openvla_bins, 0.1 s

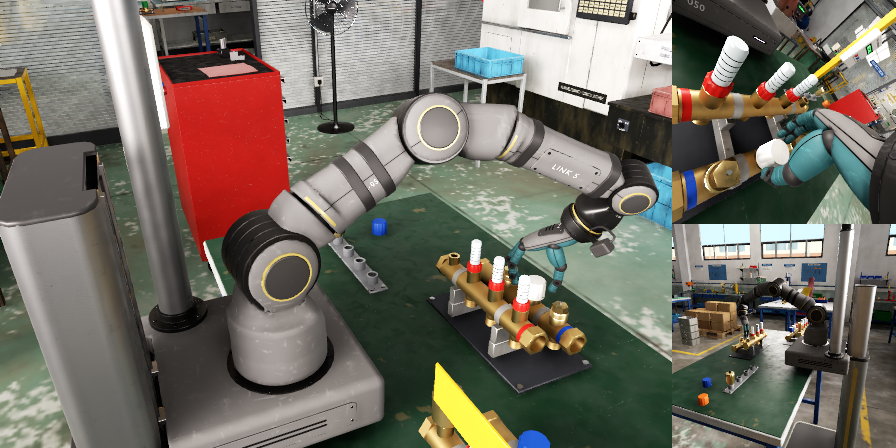R 330 96 915, 4 89 46, -83 -23 51, 45, tips 13 11 104, 20 68 105, 6 68 105. Base. Camera 620, -4 -89 -46

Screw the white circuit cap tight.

128 128 128 128 128 128 142 128 128 128 128 128 128 128 128 128 128 128 128
